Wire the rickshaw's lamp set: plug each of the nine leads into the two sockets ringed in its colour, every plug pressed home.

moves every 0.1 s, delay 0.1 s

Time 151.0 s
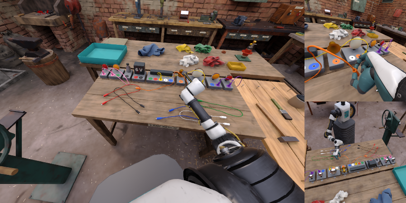C551 R569628398477582553579484559002t517534606i521557608m507545563r490542556l478542551e581615282

R493498547518509520500
R496502541514507515500
R499505530508504509500
R500505519504502504500
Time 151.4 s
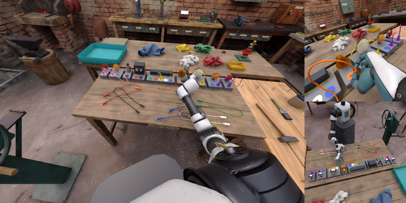C551 R566628416466564569587493548002t517534606i521557608m507545563r490542556l478542551e569616291

R501503508
hold
Rt504511495
hold
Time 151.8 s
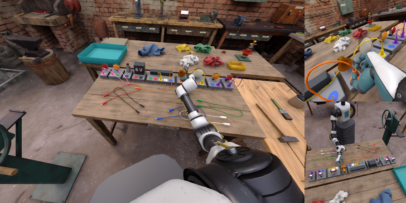C551 R567630418466562571588493548002t518534606i521557608m507545563r490542556l478542551e567616293

R500498499
hold
hold
R496501504500500502500
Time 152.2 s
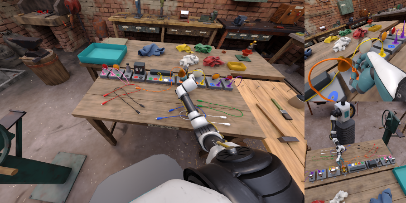C551 R567630418466562571588493548003t520533607i521557607m507545563r490542556l478542551e567616293

R493503509499500504500
R493504509
R496504506
R498504502
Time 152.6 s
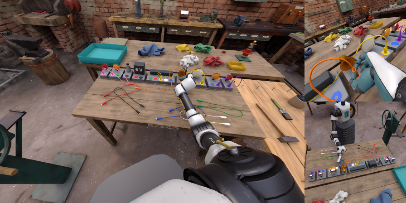C551 R565632422464562570588497548003t520533607i521557607m507545563r490542556l478542551e564615296

R499502499
R500502498
R500503498
R500504498
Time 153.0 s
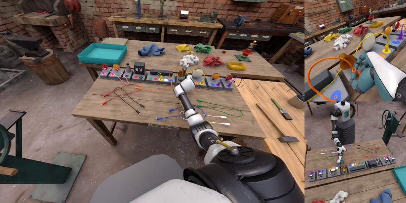C551 R564634422464562570588497548003t520533607i521557607m507545563r490542556l478542551e562615296

R501504496
Rt500511494
hold
hold
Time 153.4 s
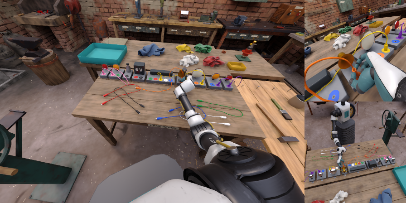C551 R565635422464562570588497548003t521533606i521557607m507545563r490542556l478542551e563615296

hold
hold
hold
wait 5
R500502498501501497500
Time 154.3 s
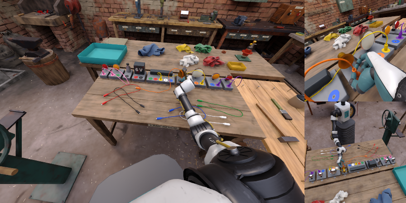C551 R565635422464562570588497548003t521533606i521557607m507545563r490542556l478542551e563615296

R500503498503500494500t499515492i501484489r500501500
R500504498502500495500
R500504497t499516492i502484489
R500505498
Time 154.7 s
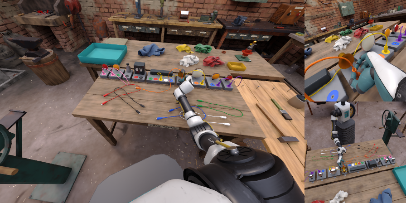C551 R565635422468561572587490548003t521533607i519557607m507545563r490543556l478542551e562616295

R500506498
R500507498
R500507497
hold
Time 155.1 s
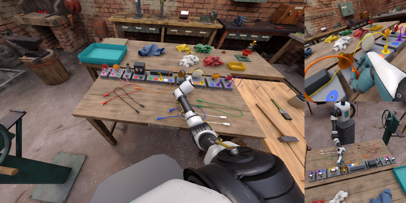C551 R566636422468561572587490547003t522533606i519557607m507545563r490543556l478542551e562616296

hold
hold
hold
Rt496516491
hold
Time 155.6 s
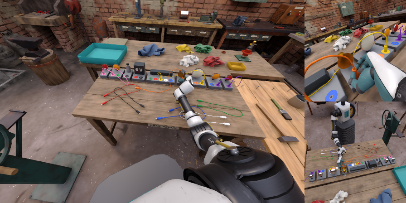C551 R566636422468561572587490547002t522534606i519557607m507545563r490543556l478542551e562616295

R498503498t498508496i502491495
R497501498t501500500i500499500
R497499499t500498500i500502500
R498498499t500495502i499504500
R499495499500500501500t499495501i499504500
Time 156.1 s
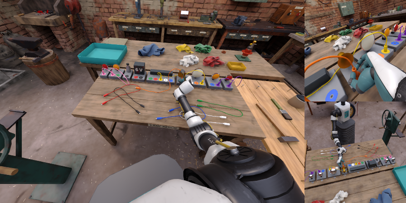C551 R565636422468562572588490547005t523532607i519558607m507545563r490543556l478542551e561616295

R499491499499500503500t500496500
R499487498498500505500t498500499i499503500m500499504r500499502l500499501
R499485498497500505500t497501499i500503500m500500506r500498506l500499503
R499488498497500504500t497502499m500500506r500499504l500499504
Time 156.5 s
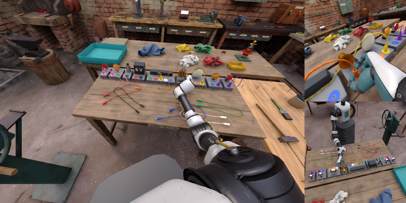C551 R565634422465562571588495547011t522528607i518562607m507545564r490543557l478542551e562615295

Rt497501499m500500506r500497504l501497504
Rm500499505r500498504l501499505
Rm500499504l501499504
hold
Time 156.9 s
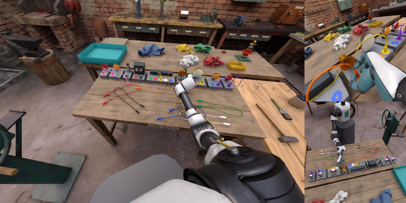C551 R564632421463562569588499548010t518530606i518564607m507544572r490539563l479539557e563615296

Rt499505500i500496500r500501502l500500502
hold
Ri500496500
Ri500495500
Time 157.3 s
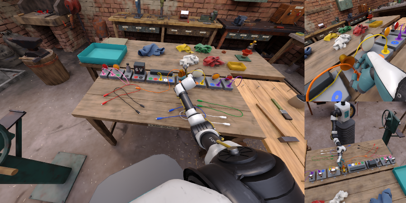C551 R564631421463562569588499548005t517533606i518562607m507544574r490540566l478539560e563615296

hold
Rt500498500i500499500
Rt501501499i501498499r500500499l501500499
Rt500503500i500498500r500500501l501500500
